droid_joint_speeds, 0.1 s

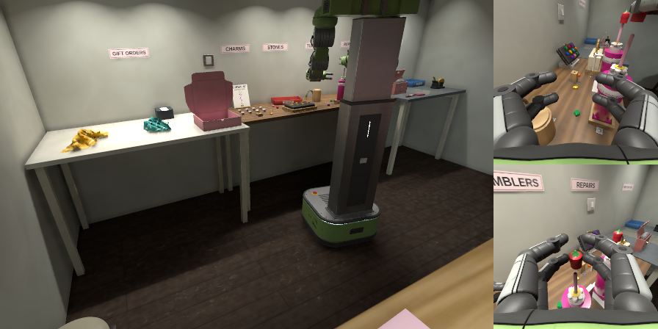R joints 3 -22 63 74 127 43 -63, 672 -334 1152, 89 -46 -7, -46 -89 1, 20, tips 19 -18 146, 18 18 147, -18 18 147, -18 -19 147. L joints -20 32 21 34 93 -45 17, 725 -207 1032, 51 -85 -14, -86 -51 0, 54, tips 18 35 135, 18 -34 135, -18 -35 134, -18 35 134. Torso joints 749. Base. Camera -1449 1002 1319, 89 -19 -42, -23 -97 -3

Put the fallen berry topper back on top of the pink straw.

[-0.04, 0.02, -0.01, 0.00, -0.06, 0.03, 0.03, 0.84, 0.000, 0.000, 0.000, 0.000, 0.000, 0.000, 0.000, 0.000, 0.000, 0.000, 0.000, 0.000, 0.03, -0.09, 0.09, 0.05, -0.04, -0.05, 0.09, 0.58, 0.000, 0.000, 0.000, 0.000, 0.000, 0.000, 0.000, 0.000, 0.000, 0.000, 0.000, 0.000, 0.000, 0.000, 0.000, 0.00]
